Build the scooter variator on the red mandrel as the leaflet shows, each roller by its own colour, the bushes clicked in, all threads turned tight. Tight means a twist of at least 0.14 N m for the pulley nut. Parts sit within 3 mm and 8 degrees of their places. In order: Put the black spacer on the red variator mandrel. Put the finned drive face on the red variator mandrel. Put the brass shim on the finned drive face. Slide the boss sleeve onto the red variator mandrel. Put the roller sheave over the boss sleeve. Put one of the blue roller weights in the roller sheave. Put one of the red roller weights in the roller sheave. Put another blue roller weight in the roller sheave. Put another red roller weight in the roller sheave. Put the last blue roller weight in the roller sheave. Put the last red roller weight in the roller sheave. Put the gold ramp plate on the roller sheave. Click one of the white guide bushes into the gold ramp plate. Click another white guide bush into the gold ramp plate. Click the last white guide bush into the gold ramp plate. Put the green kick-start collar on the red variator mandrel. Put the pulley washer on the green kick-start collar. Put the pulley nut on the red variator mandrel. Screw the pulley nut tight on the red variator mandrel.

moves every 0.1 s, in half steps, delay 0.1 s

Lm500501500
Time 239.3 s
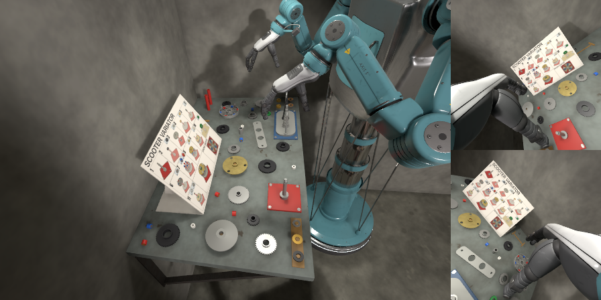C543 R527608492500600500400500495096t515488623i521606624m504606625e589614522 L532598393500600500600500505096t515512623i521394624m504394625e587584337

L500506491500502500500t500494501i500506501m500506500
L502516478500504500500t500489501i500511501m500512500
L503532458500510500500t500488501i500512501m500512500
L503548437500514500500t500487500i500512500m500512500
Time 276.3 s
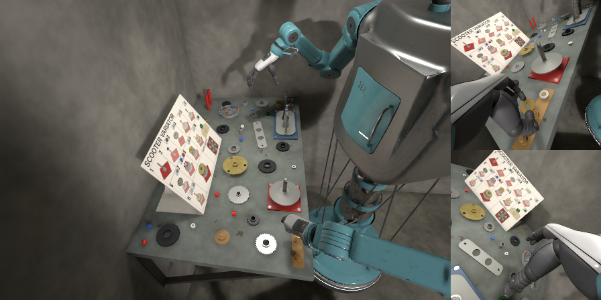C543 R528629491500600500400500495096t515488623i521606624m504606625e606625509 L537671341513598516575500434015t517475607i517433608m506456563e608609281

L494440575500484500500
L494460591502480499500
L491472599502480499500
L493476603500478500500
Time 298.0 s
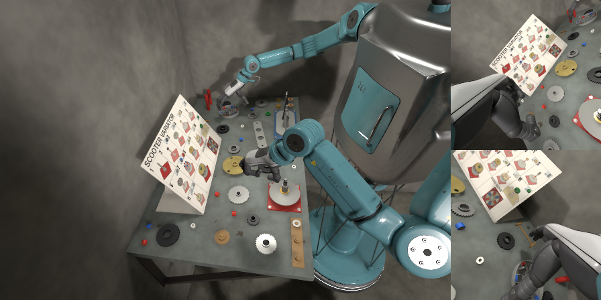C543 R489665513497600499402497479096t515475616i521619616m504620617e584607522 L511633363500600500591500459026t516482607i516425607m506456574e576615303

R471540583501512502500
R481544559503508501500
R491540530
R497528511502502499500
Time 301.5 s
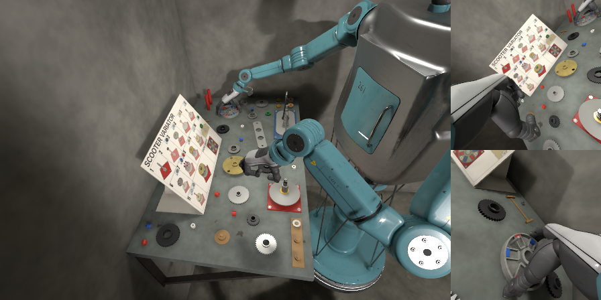C543 R484685526497600500401497487096t515489622i521609621m504607625e572613511 L511633362500600500591500459026t516482607i516425607m506456574e576615303

hold
Ri500490503m501489501
hold
R500494500
R500480500
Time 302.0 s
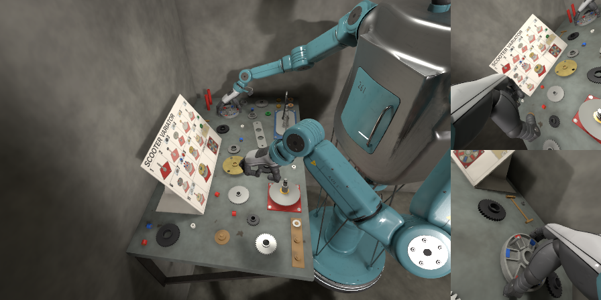C543 R484685526497600499401497487096t515489622i521608622m504606625e573613511 L511633363500600500591500459026t516482607i516425607m506456574e576615303

R499460498
R502440495
R507424478501494502500
R515416456498488501500
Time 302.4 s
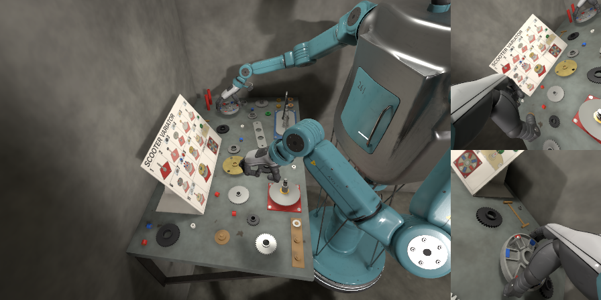C543 R485674524497600500401497485096t515489622i522608622m504606625e578610517 L511633363500600500591500459026t516482607i516425607m506456574e576615303

R526422430498482501500
R532438411500478500500
R534454401500474500500
R536466396499472498500
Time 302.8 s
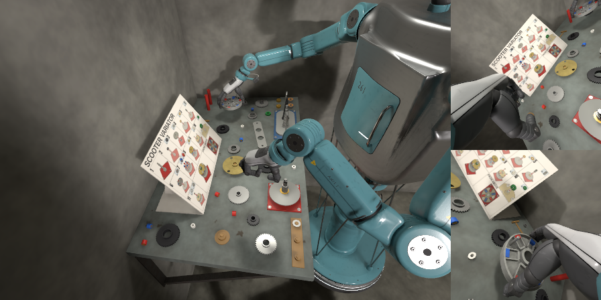C543 R491661507496600500405496470096t516489622i522608621m504607625e586605524 L511633363500600500591500459026t516482607i516425607m506456574e576615303

R536476393497472499500
R537484390498472501500
R539490389500472500500t498518503i499489503m501487502
R539490389499472498500
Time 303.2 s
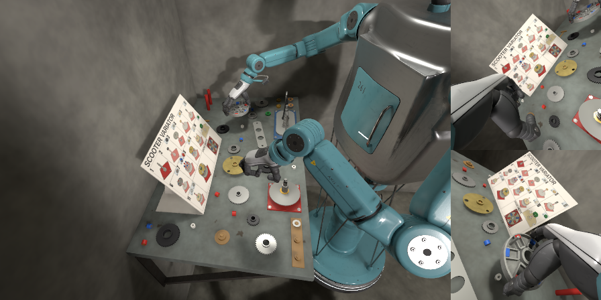C543 R499657484497600499412497452096t516490623i522609621m503608625e587606524 L511633363500600500591500459026t516482607i516425607m506456574e576615303

R536490393497472499500
R536490393498472501500
R538490392500472500500
R537490390500472500500
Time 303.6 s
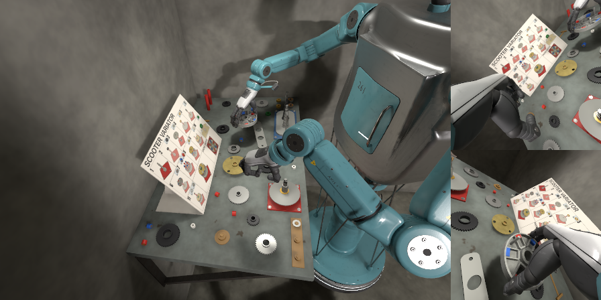C543 R507656461497600498424497435096t516490623i522609621m503608625e585611519 L511633363500600500591500459026t516482607i516425607m506456574e576615303

R537490390500472500500i498489503m502485501
R538490392498472501500
R538490392497472499500
R538490392499472498500
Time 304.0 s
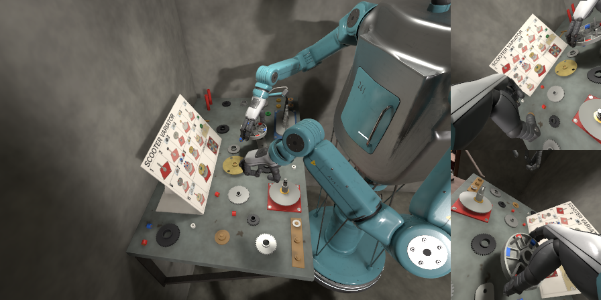C543 R515654438498600497439497421096t516490623i522610621m503608625e579617511 L511633363500600500591500459026t516482607i516425607m506456574e576615303

R537490390500472500500
R538490392498472501500
R538490392498472501500
R538490392500472500500t497516502m503485501
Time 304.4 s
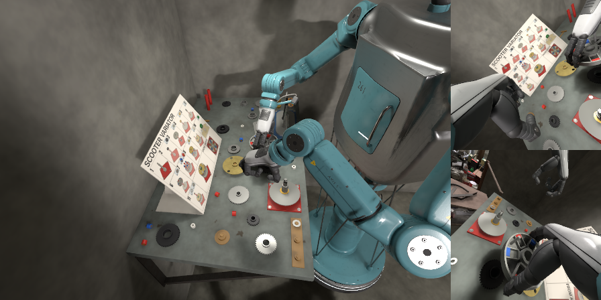C543 R523652415498600497456496410096t516490623i522610621m503608625e571623497 L511633363500600500591500459026t516482607i516425607m506456574e576615303

R538494392500472500500
R538496392499472498500
R538500396500474500500
R534506405498476501500
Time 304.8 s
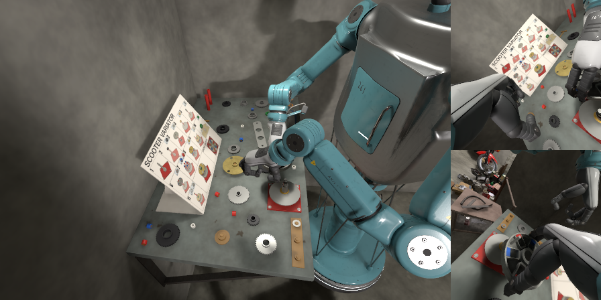C543 R531652393499600497475497403096t515490623i522610621m504609625e564626480 L511633363500600500591500459026t516482607i516425607m506456574e576615303

R525514428498482501500
R514522461497490499500
R506520486
Rt499515502i497487504m502483502
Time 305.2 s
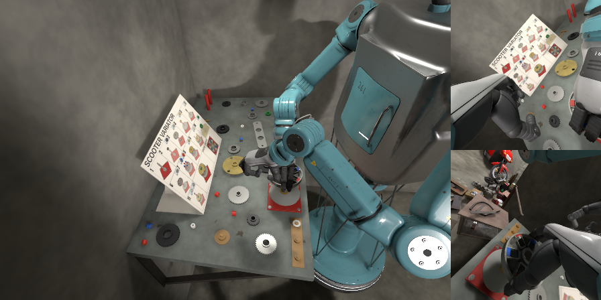C543 R535656382500600496484496401096t515490623i522610621m504609625e563627472 L511633363500600500591500459026t516482607i516425607m506456574e576615303

R500500500500500500500
hold
hold
hold
R501500502502496504500
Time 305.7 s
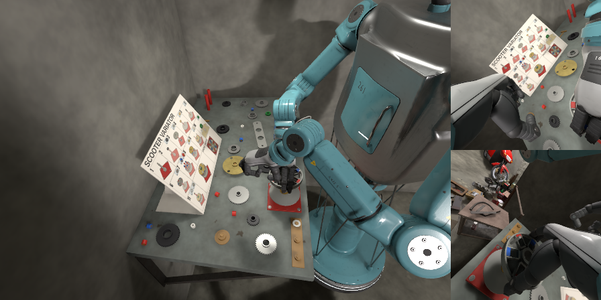C543 R535656382500600496484496401096t515490623i522610621m504609625e563627472 L511633363500600500591500459026t516482607i516425607m506456574e576615303

R504502503505492506500
R504506503505492506500
R501512502
R500518500501498502500
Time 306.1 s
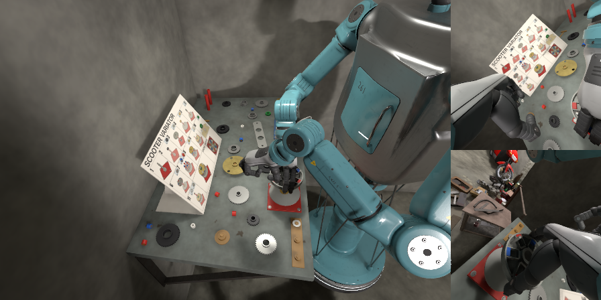C543 R535658383496600499488499401096t515490623i522610621m504609625e562627472 L511633362500600500591500459026t516482607i516425607m506456574e576615303

R500522500
R500522500
R500524500
R502522499
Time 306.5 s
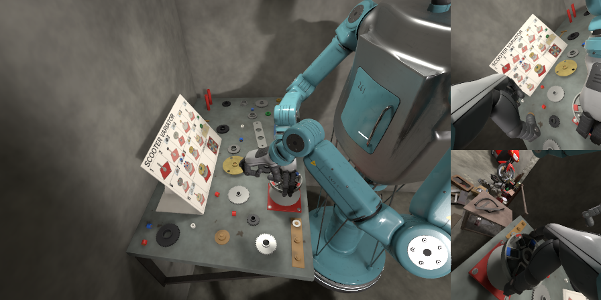C543 R535663383496600500489499401096t515490623i522610621m504609625e564628472 L511633363500600500591500459026t516482607i516425607m506456574e576615303

R502520499
R500512500
Rt497514502i496487504m503482502
hold
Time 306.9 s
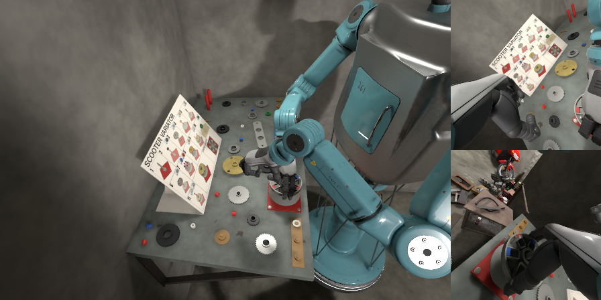C543 R535666383496600500489499401096t515490623i522610621m504609625e565629472 L511633363500600500591500459026t516482607i516425607m506456574e576615303

hold
R500512500
R500526500
R500534500
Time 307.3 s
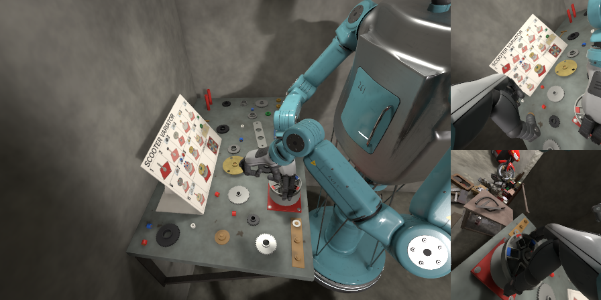C543 R535669383496600500489499401096t515489623i521610621m504608626e566629472 L511633363500600500591500459026t516482607i516425607m506456574e576615303

R500530500
R501518502
hold
R500498500
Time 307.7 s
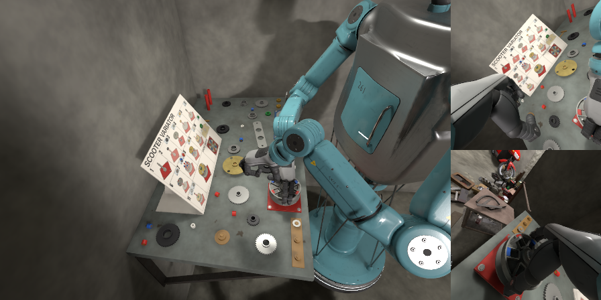C543 R535673383496600499489499401096t515489623i521610621m504608626e567630472 L511633363500600500591500459026t516482607i516425607m506456574e576615303

hold
R500500500t498511502i498490503m502487502
R500502500t499504501i499497501m501496501
Rt500499500i500501500m500501500
Rt500499500i500501499m500501499
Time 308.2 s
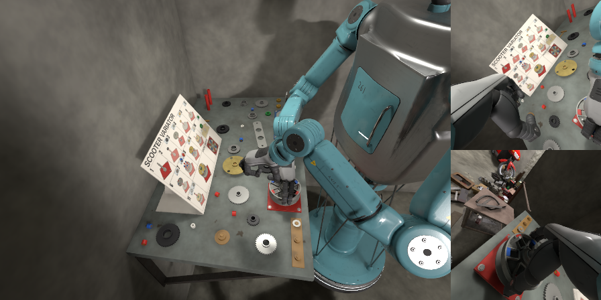C543 R535673383496600499489499401096t515487622i521612621m504609626e567630472 L511633363500600500591500459026t516482607i516425607m506456574e576615303

R500500500t500499500i500501499m500502499
R500498500t500499500i500502498m500502498
R500494500t500496499i500506496m500505496
R500484500t500488494i500512492m500509493
R500472500t499487492i500511492m501509493
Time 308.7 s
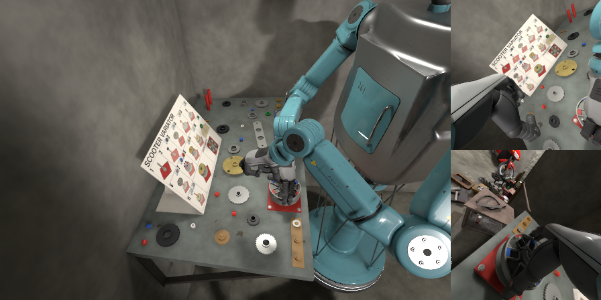C543 R535673383496600499489499401096t515483621i521616617m504614622e567630472 L511633363500600500591500459026t516482607i516425607m506456574e576615303

R500452500t499493495i500506496m501504497
R500438500t498499498i500501500
R500432500t501502500i500497502
R500434500t501501500i500496503
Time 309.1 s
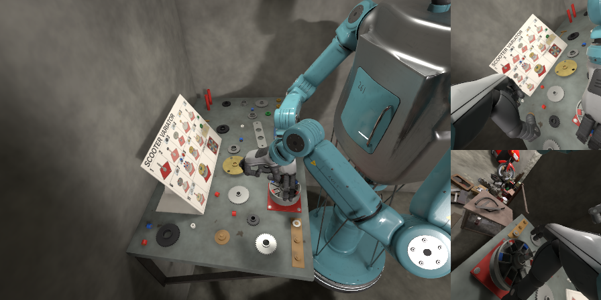C543 R535662383496600499489499401096t514474616i521624612m504620618e563627472 L511633363500600500591500459026t516482607i516425607m506456574e576615303

R500448500i500495503
R500464500i500496503
R500482500
Ri500499501
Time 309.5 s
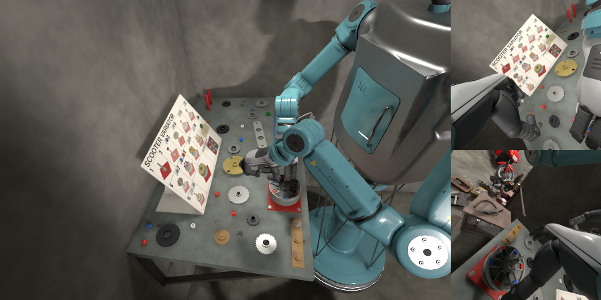C543 R535652383496600499489499401096t515475616i521619616m504619618e560625471 L511633363500600500591500459026t516482607i516425607m506456574e576615303

hold
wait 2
Rt500501501i499498502m500492501
Rt501504503i497494504m499464500
Rt501508506i495490506m500435480
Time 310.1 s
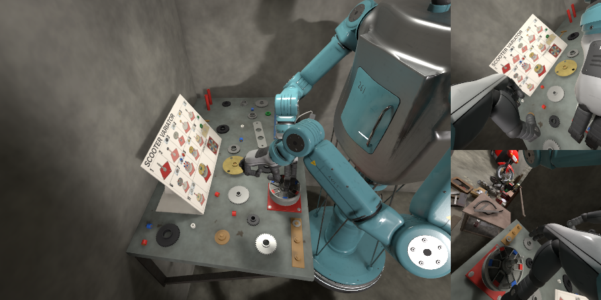C543 R535652383496600499489499401096t515476616i521617617m504614619e560625471 L511633363500600500591500459026t516482607i516425607m506456574e576615303

Rt502510506i495490505m502438460
Rt502509504m504464463
Rt499506502i499496502m502488476
hold
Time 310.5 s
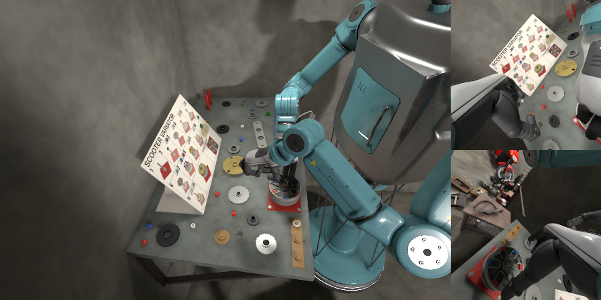C543 R535652383496600499489499401075t517486623i515607623m506546582e560625471 L511633363500600500591500459026t516482607i516425607m506456574e576615303

Rm500499495
Rt499500500
R499500503t500508502i500497501
R494494514t500514502i500492502
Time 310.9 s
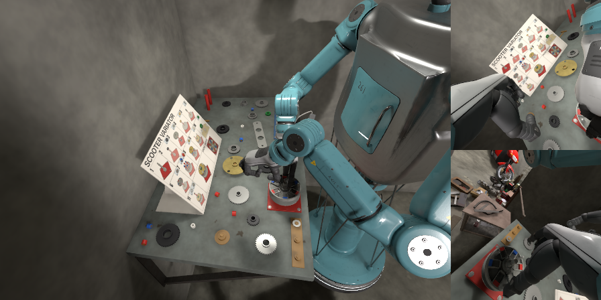C543 R535652383496600500489499401070t515489623i515605624m506544575e560625472 L511633363500600500591500459026t516482607i516425607m506456574e576615303

R486490530t500516501i500489501
R474490554501500502500t500512500i500487501
R466496577501502502500t500509500i500489500
R460500591500502504500t500511500i500488500e515488571
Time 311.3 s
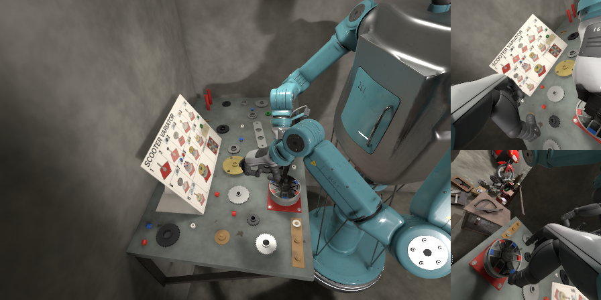C543 R530650394495600500488499401045t515506625i516590626m506544575e560623480 L511633362500600500591500459026t516482607i516425607m506456574e576615303

R458504597500502504500t500513500i500489500
R456504597t500511500i500489500
R454504598501502502500t500509500i500488500
R455506600502504504500t500509500i500488500
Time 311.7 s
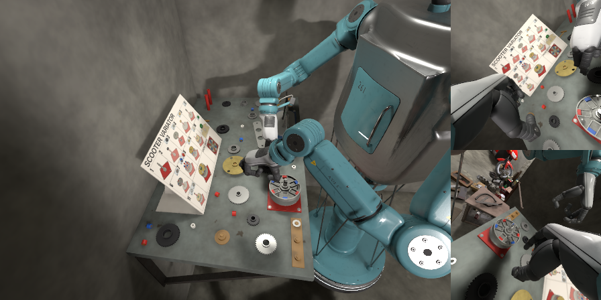C543 R521651414493600500487499401025t515520625i516576626m506544575e564619496 L511633363500600500591500459026t516482607i516425607m506456574e576615303

R457506599t500500499i500498499
R456506597502502504500t501509498i501490498m500500498
R456506597502502504500t500503500i500496500m500499500
R456506597t500505499i500495499m500499499
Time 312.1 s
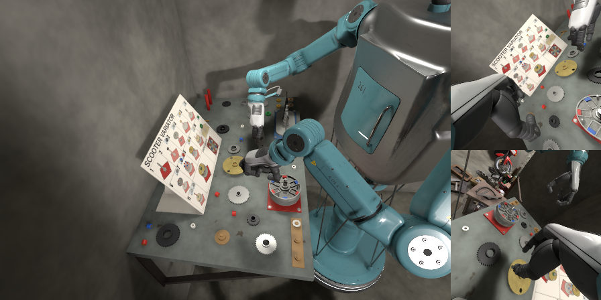C543 R512652435490599501485499401012t516527624i516566625m506544574e568613507 L511633363500600500591500459026t516482607i516425607m506456574e576615303

R456506597501502502500t500512497i501488497m500500497
R456514597502504504500t500501500i499500500m500501500
R459526594t500506499i500495499m500500499
R463546585502502504500t499494502i498507502m500500502
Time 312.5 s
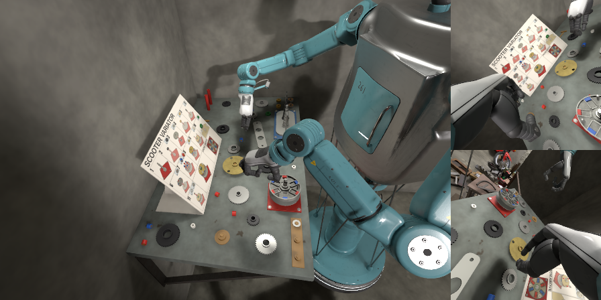C543 R502655456488599502483500401005t516532623i516562624m506544573e571609513 L511633363500600500591500459026t516482607i516425607m506456574e576615303

R467564571i499505501
R479578547
R487578527
R495562512
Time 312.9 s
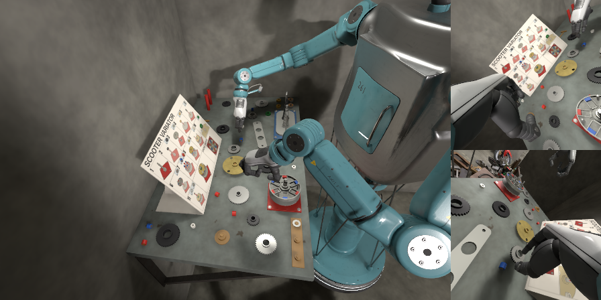C543 R497670467488599502483500401012t515528624i515566625m506544574e571612511 L511633363500600500591500459026t516482607i516425607m506456574e576615303

R499542503501502502500
R502522499
hold
hold
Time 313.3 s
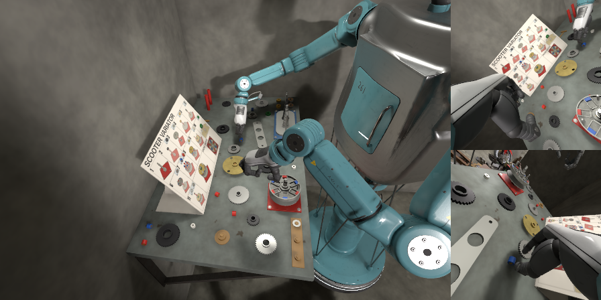C543 R497676467487599502482500402012t515528624i515566625m506544574e571614509 L511633363500600500591500459026t516482607i516425607m506456574e576615303

hold
hold
R504508500
R509518500
R507528501
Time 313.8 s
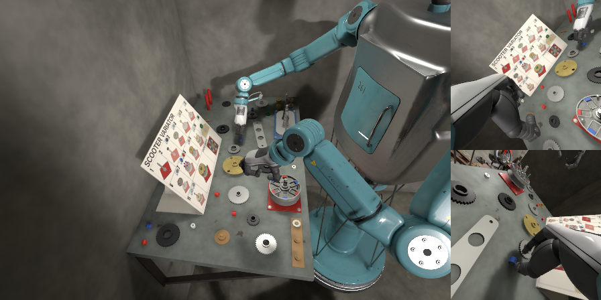C543 R498677467487599502482500402012t515528624i515566625m506544574e572614509 L511633363500600500591500459026t516482607i516425607m506456574e576615303

R503530501
R500526500
R500520500
R500512500
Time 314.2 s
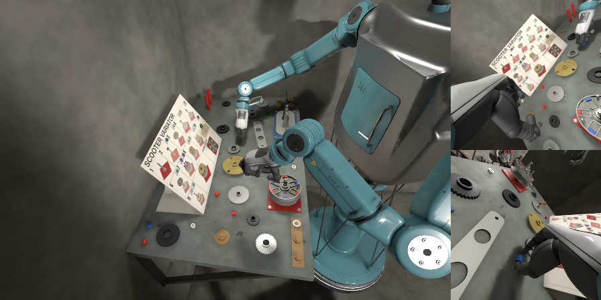C543 R498683467487599502482500402012t515528624i515566625m506544574e572616507 L511633363500600500591500459026t516482607i516425607m506456574e576615303

hold
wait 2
Rt500506500i500497500
hold
Ri500496500
